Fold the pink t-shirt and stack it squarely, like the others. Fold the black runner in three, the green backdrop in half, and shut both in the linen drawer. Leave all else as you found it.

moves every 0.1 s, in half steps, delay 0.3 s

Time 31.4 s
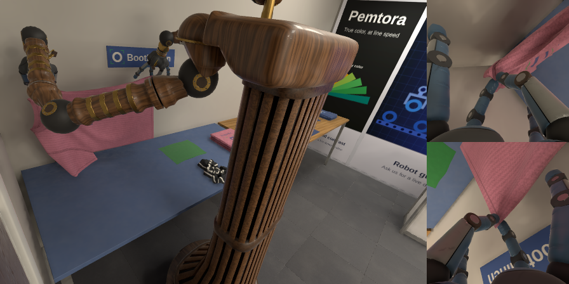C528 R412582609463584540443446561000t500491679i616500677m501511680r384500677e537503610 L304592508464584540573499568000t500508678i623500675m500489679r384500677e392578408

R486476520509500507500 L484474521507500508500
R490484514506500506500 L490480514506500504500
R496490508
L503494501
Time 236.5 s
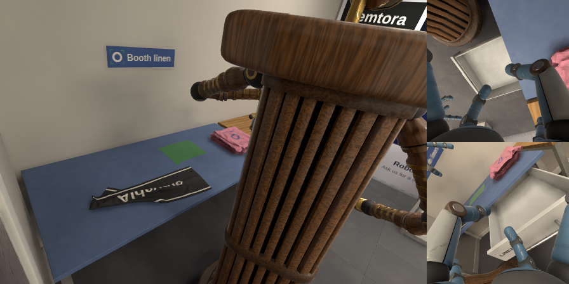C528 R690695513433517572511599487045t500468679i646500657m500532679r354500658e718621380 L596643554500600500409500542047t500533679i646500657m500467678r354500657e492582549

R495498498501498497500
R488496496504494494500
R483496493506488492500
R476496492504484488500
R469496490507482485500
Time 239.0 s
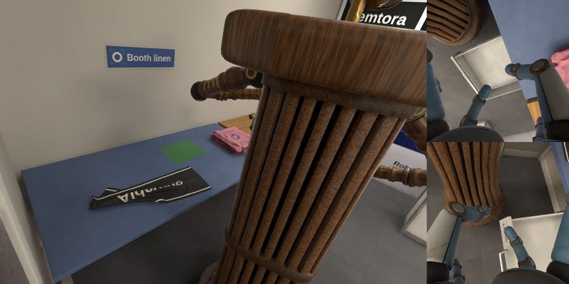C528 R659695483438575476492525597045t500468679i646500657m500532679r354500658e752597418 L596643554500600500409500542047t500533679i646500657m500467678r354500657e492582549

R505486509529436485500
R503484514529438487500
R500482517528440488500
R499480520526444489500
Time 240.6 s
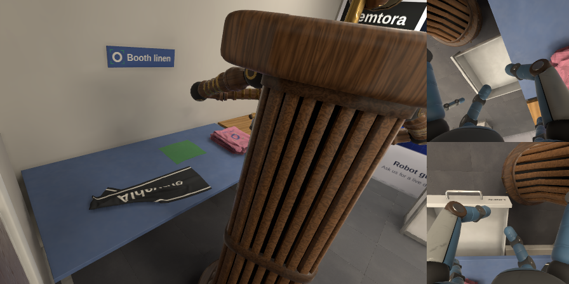C528 R658682498499600498400499496045t500468679i646500657m500532679r354500658e751572472 L595643554500600500409500542047t500533679i646500657m500467678r354500657e492582549

hold
hold
hold
hold
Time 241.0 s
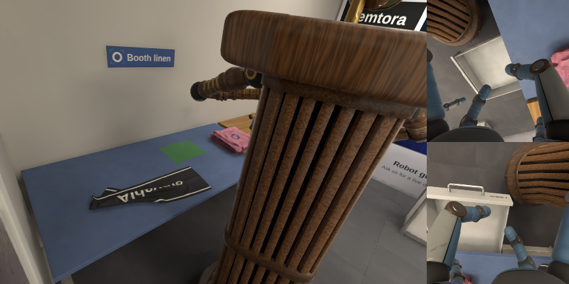C528 R657681499500600500400500492045t500468679i646500657m500532679r354500658e750571474 L595643554500600500409500542047t500533679i646500657m500467678r354500657e492582549

B500500501
B501502507
B503506517
B505510527
B506513536
B507516546
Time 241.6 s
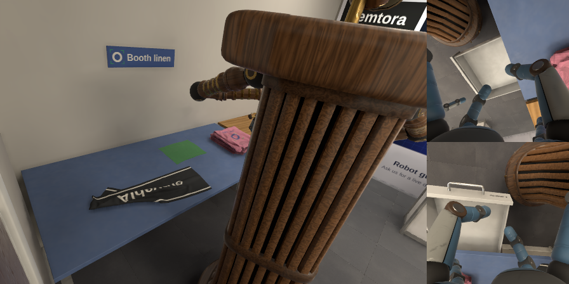C528 R655681501500600500401500490045t500468679i646500657m500532679r354500658e748571479 L592643555499600500408499539047t500533679i646500657m500467678r354500657e488582548

B509518554
B510521561
B510523567
B510525572
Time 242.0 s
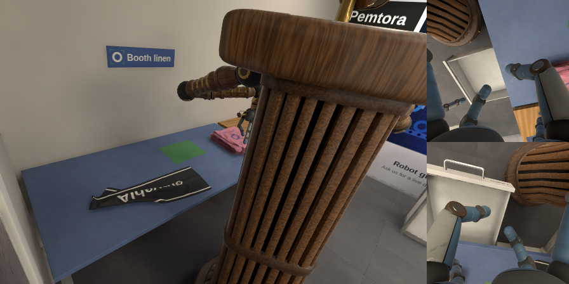C528 R639681514500600500403500476045t500468679i646500657m500532679r354500658e735571504 L569643559500600500404500527047t500533679i646500657m500467678r354500657e468582537

B511526575
B512527578
B512528580
B512528580
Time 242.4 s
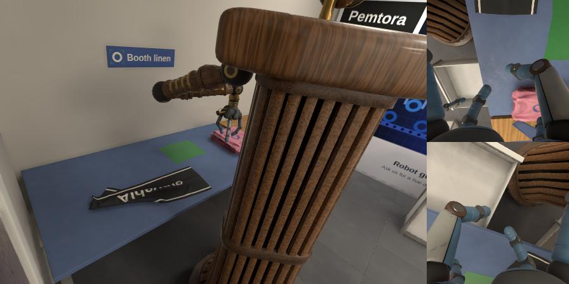C528 R615681527500600500409500459045t500468679i646500657m500532679r354500658e715571531 L538643558500600500400500508047t500533679i646500657m500467678r354500657e446582521

B511527578
B511526576
B511525572
B510523566
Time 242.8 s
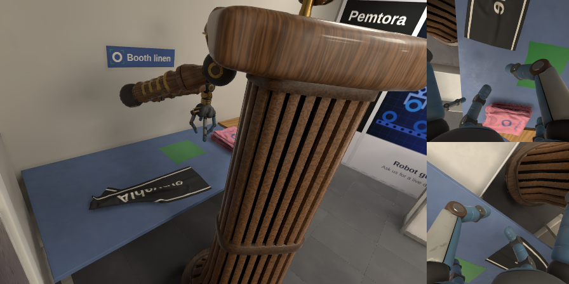C528 R580681538500600500422500438045t500468679i646500657m500532679r354500658e676571565 L498643549500600500401500484047t500533679i646500657m500467678r354500657e418582491

B509520560
B508518553
B507515545
B506512536
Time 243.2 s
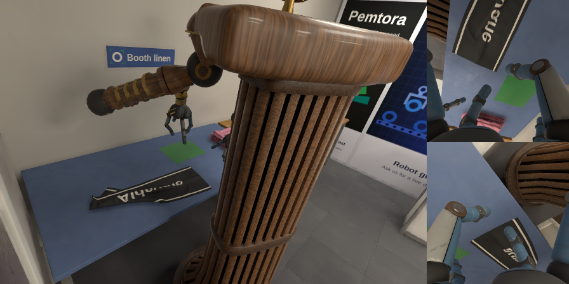C528 R548681539500600500436500423045t500468679i646500657m500532679r354500658e635571587 L465643533500600500407500464047t500533679i646500657m500467678r354500657e399582459

B504509527
B503506516
B501502507
hold
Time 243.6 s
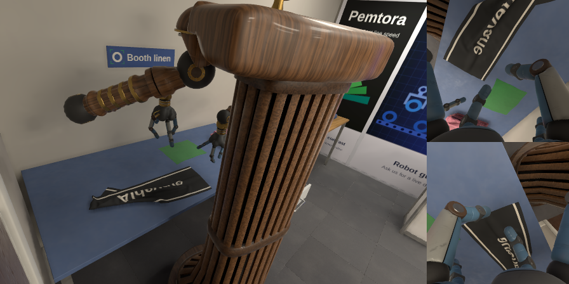C528 R529681537500600500447500415045t500468679i646500657m500532679r354500658e607571596 L448643520500600500412500452047t500533679i646500657m500467678r354500657e391582436

hold
hold
hold
hold
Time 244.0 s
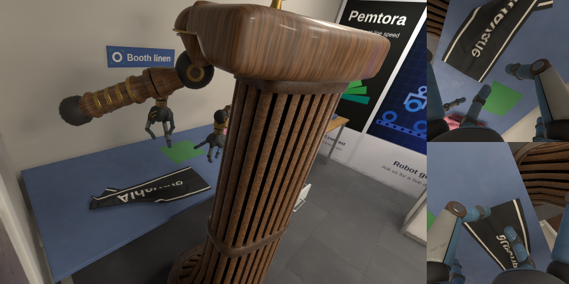C528 R527681537500600500449500414045t500468679i646500657m500532679r354500658e601571598 L446643518500600500413500450047t500533679i646500657m500467678r354500657e390582431

R495502485500504500500 L499508503500502500500
R488506472500508500500 L500516506
R479512459500514500500 L500528511500504500500
R470516447500518500500 L497538516500506500500
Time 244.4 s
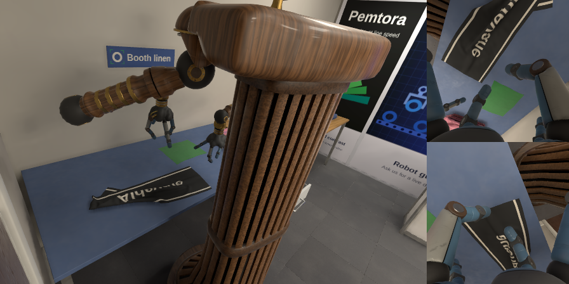C528 R527681537500600500448500414045t500468679i646500657m500532679r354500658e601571598 L446643518500600500413500450047t500533679i646500657m500467678r354500657e390582431

R462520435501522502500 L496548518500508500500
R456524431501524502500 L496554518503508501500
R455526433502524499500 L500558517503508501500
R456526437502524499500 L501560515502508499500
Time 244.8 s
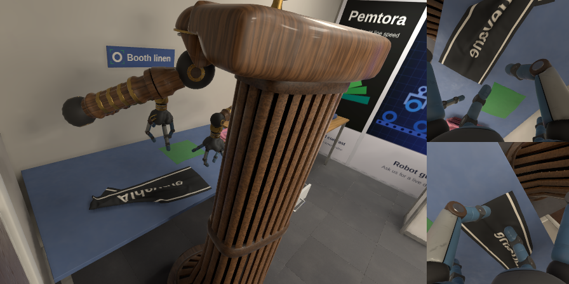C528 R521684527500600500439500421045t500468679i646500657m500532679r354500658e595580594 L445651522500600499411500454047t500533679i646500657m500467678r354500657e391584433

R456528442501526502500 L502562512500508500500
R455528446501526502500 L505562513501508502500
R458528449501524502500 L507562513503508501500
R457528452501524502500 L505564509502508499500
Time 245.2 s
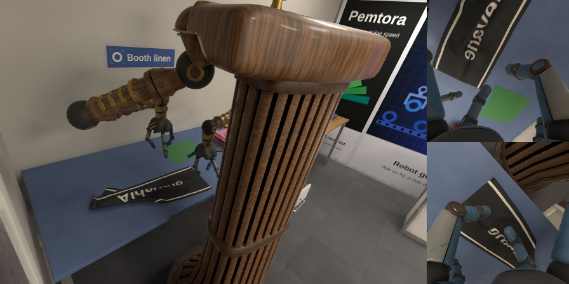C528 R509691511501600500423501436045t500468679i646500657m500532679r354500658e582600582 L444666526500600499408500460047t500533679i646500657m500467678r354500657e394589435

R456530454499526503500 L506566506502508499500
R459530457501524502500 L508566506501508502500
R461530461501520502500 L511568507501506502500
R457532464501516502500e467528456 L512570504
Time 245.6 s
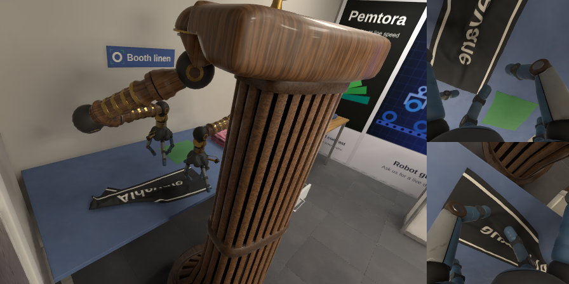C528 R499697500501600500412501453045t500468679i646500657m500532679r354500658e574612570 L445681528501600500406500466047t500533679i646500657m500467678r354500657e397593438

R456534471501512504500e465520462 L513572500
R454534478499508504500 L516572496
R457530486499506503500 L517566494
R462526490501506502500 L515558495
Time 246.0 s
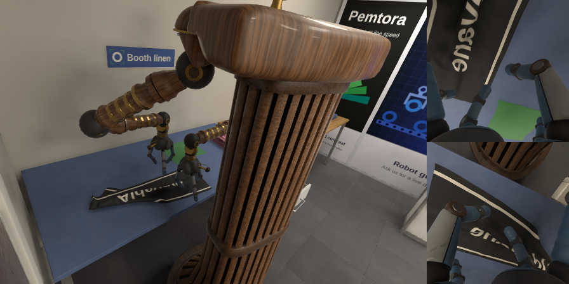C528 R490704493501600500407501464045t500468679i646500657m500532679r354500658e569617561 L446695529500600499405500469047t500533679i646500657m500467678r354500657e400598440

R473520495 L513544495
R482514496499502503500 L509528497
R491506499 L506512498
hold
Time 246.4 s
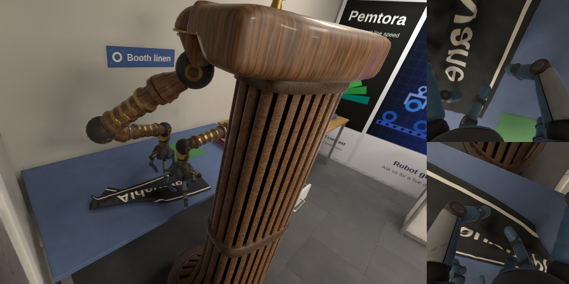C528 R481711490501600500405501469045t500468679i646500657m500532679r354500658e562621553 L449709528500600499405500469047t500533679i646500657m500467678r354500657e405604441

hold
R503498501501500502500
hold
R502500499 L504500499
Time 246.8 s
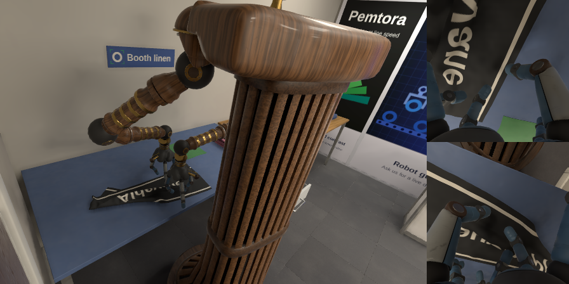C528 R479712490501600500405501469045t500468679i646500657m500532679r354500658e560621552 L450712528500600500405500469047t500533679i646500657m500467678r354500657e406606441

R501502497 L504502499
R503506497 L503506497
R503510497 L503510497
R503512497 L503512497
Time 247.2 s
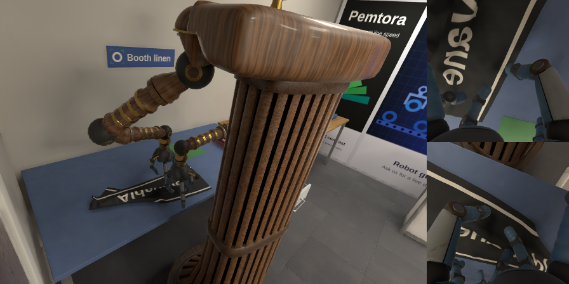C528 R479712490500600500405500469045t500468679i646500657m500532679r354500658e560621552 L450712528500600500405500469047t500533679i646500657m500467678r354500657e406606441

R505516496 L506514498
R505518496 L506518498
R503520497 L503520497
R503520497 L501518497
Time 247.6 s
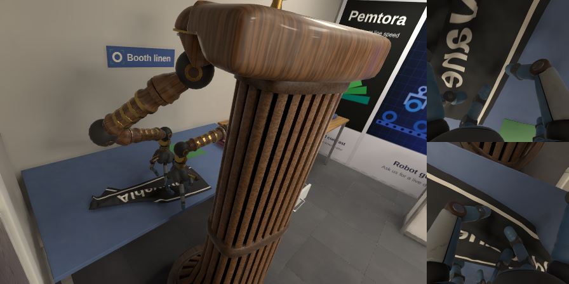C528 R479715490500600500405500469045t500468679i646500657m500532679r354500658e560622551 L450715528500600500405500468047t500533679i646500657m500467678r354500657e407607441

R503516497 L502516499
R502514499 L504514501
R503510501 L504510499
R502506499 L502506499
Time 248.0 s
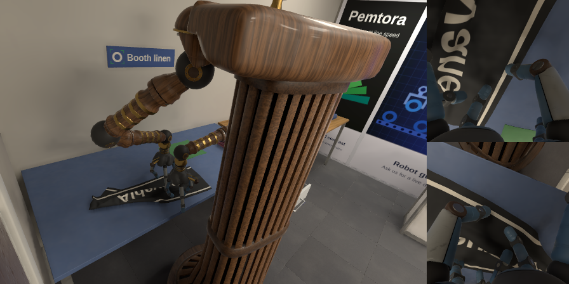C528 R479719489500600500405500469045t500468679i646500657m500532679r354500658e561623549 L450719527500600500405500469047t500533679i646500657m500467678r354500657e408608441

R502506499 Lt500499500
L502504499500502500500t500495498i497500503m500506498r502500503
Lt500491496i493500506m500512495r505500505
Lt500489495i493500506m500515493r508500506
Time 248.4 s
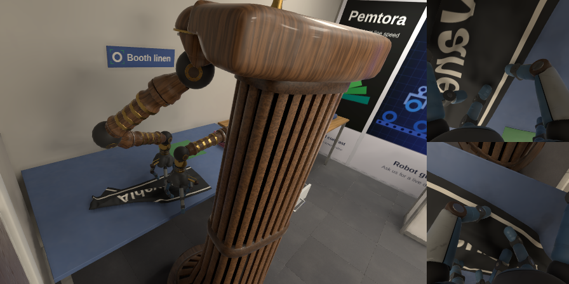C528 R479721489500600500405500469044t500468679i646500657m500532679r354500658e561624548 L451721527500600500405500469045t500532678i646500657m500468678r354500657e409609442

Rt500499501 Lt500493497i492500506m500510496r508500506
Rt500503501m500497501 Lt500493497i492500506m500510496r508500506
Rt500504500m500496500 L501498497t500486492i492500506m500520488r508500505
R500506500t500504500m500496500 L499498498t500508505i510500492m500489507r491500493
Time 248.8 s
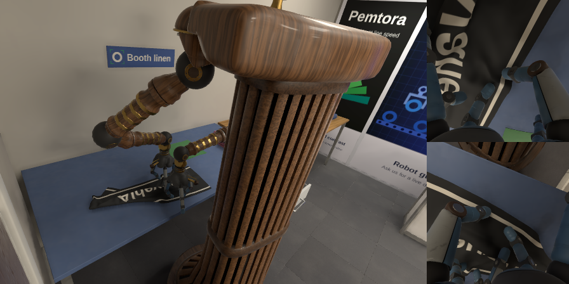C528 R479721489500600500405500469043t500469678i646500657m500532678r354500658e560624548 L451722527500600500405500469021t500522674i639500664m500481672r362500664e409609442

R499506498t500504500m500496500 L499498498t500509508m500488510
Rt500503501m500496501 L499498498t500510508m500486511
R500504500t500503501 L499500498t500501504m500497504
R500504500t500503501m500497501 L499504498t500494502m500501502
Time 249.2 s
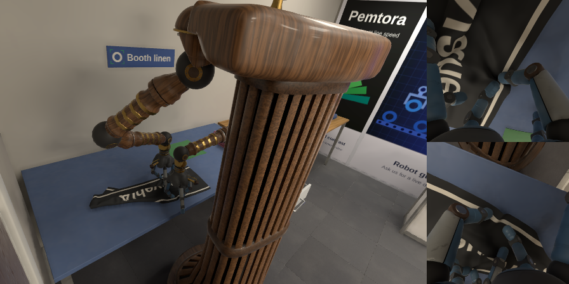C528 R479721489500600500405500469034t500474678i646500657m500527678r354500658e560624548 L450722527500600500405500469014t500519674i639500664m500486671r362500664e409609442

R500506500t500504501m500496501 L499504498t500492502m500502502
R499506498t500504500m500496500 L497504499t500496501m500503501
Rt500504501m500496501 Lt500496500m500503501
R500506500t500503501m500496501 L499506498t500495500m500504501
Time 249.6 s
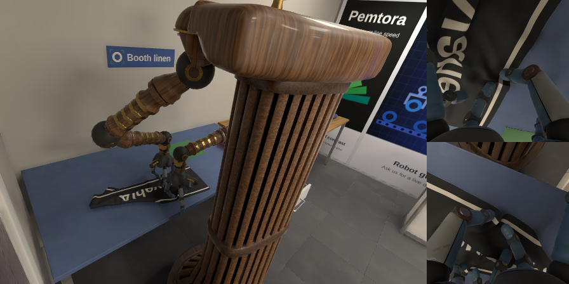C528 R479721489500600500405500469023t500479678i646500657m500522678r354500658e560624548 L450721527500600500405500469018t500517678i646500658m500480678r355500658e409609441

R500504500t500503501m500497501 Lm500503501
R500506500t500503501m500496501 L499506498t500496501m500503501
R500506500t500504500m500496500 L499506498t500496500m500504501
Rt500503501m500496501 Lt500496500
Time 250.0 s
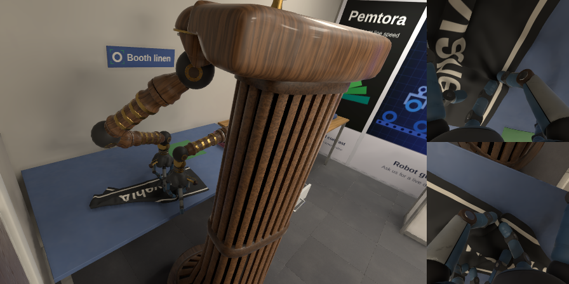C528 R478721489500600500405500469009t500486678i646500657m500515679r354500658e559624547 L449721527500600500405500469003t500509679i646500658m500487678r355500658e409608441

Rt500503501m500496501 Lt500494501m500499500
Rt500501500m500498499 L499508498t500485491i498500502m500519488r503500502
Rt500514491i496500504m500479486r502500502 Lt500474481i495500505m500537473r508500506
R502508499t500526481i493500506m500463471r506500505 L504510499t500467471i491500508m500549459
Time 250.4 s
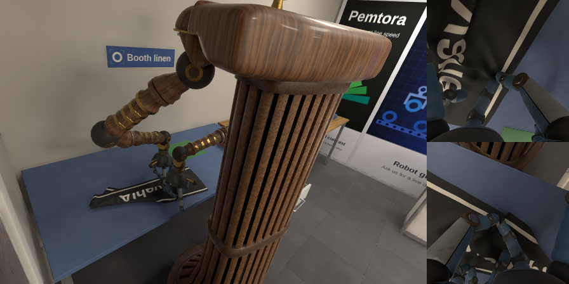C528 R478721488500600500405500469001t500490679i646500657m500511679r354500658e559624547 L449721527500600500405500469000t500508680i646500658m500488680r355500658e408608441

Rt500532476i493500506m500455462r510500508 Lt500466473i491500507m500547461r508500506
Ri492500506 Li492500506r508500506
Ri492500506r508500506 Lt500466474i492500506r508500505
Ri492500506r508500506 Li492500505r508500505
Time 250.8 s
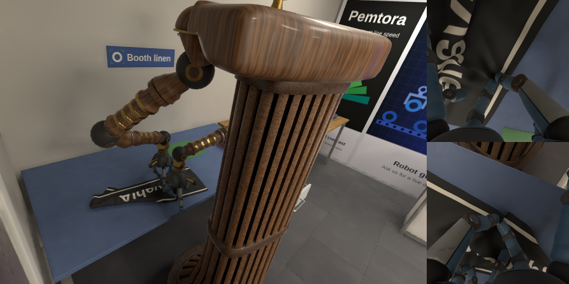C528 R477721488500600500405500469000t500491678i642500661m500510678r358500661e559624547 L449721527500600500405500469000t500506680i640500663m500488679r362500663e408608441

Ri492500505r508500505 Li492500505r508500505
Ri492500505r508500505 Li495500503r508500505
Ri492500505r506500504 Li494500503r508500504
Ri492500505r507500504 Li494500503r508500504
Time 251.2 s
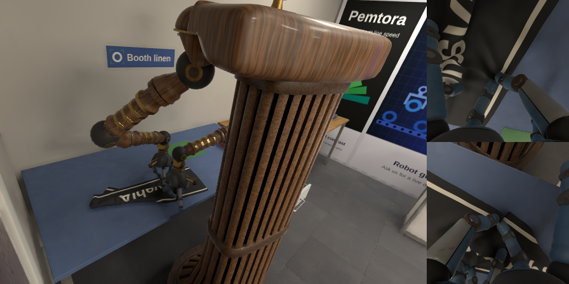C528 R477721488500600500405500469000t500491678i631500669m500509678r369500670e559624547 L449721527500600500405500469000t500506680i628500671m500488679r372500670e408608441

Rr505500503 Lr507500504
Rr502500501 Li495500502
Rr502500501 Li495500502
Li495500502
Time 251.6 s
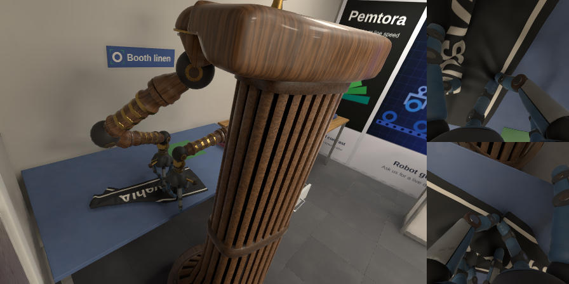C528 R477721488500600500405500469000t500491678i623500674m500509678r377500674e559624547 L449721527500600500405500469000t500506680i622500674m500488679r381500675e408608441

Lr501500500
Rr502500500
hold
Rr502500501
Rr504500502
hold
Rr503500501
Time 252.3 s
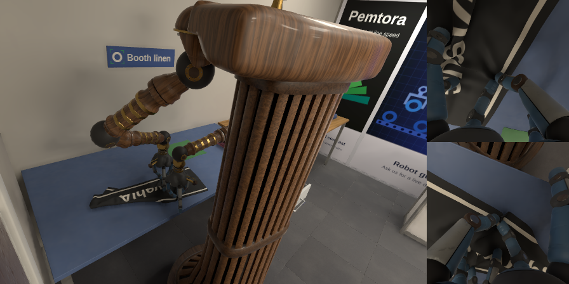C528 R477721488500600500405500469000t500491678i621500675m500509678r381500675e559624547 L449721527500600500405500469000t500506680i616500677m500488679r385500677e408608441

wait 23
R504498499 L502498499
R503486497e494494508 L502488499
R501472497 L498472501
R502458495 L496458499
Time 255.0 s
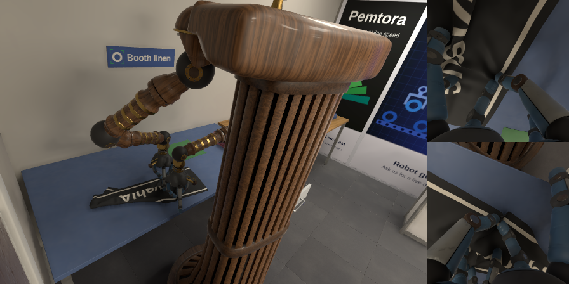C528 R477721488500600500405500469000t500491678i621500675m500509678r385500677e559624547 L449721527500600500405500469000t500506680i616500677m500488679r385500677e408608441

R504450492500498500500 L496448499500498500500
R504444494500496500500 L494444500500496500500
R504442499500496500500 L490442501500494500500
R502442499500494500500 L487444500500494500500
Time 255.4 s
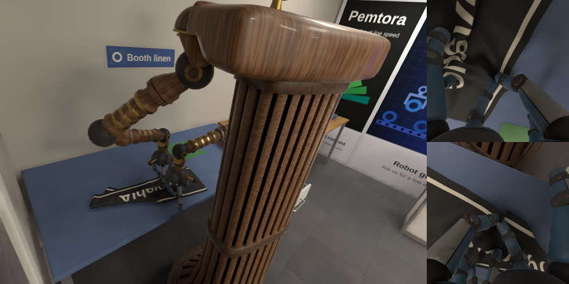C528 R477715488500600500405500469000t500491679i621500675m500509679r385500677e558622549 L448715527500600500405500469000t500506680i616500677m500488679r385500677e406606440

R503444497500494500500e485480518 L487444500500494500500
R503444497499494498500 L489444500498494501500
R504444499501494497500 L489442498498494501500
R504444501502492499500 L492442494500492500500
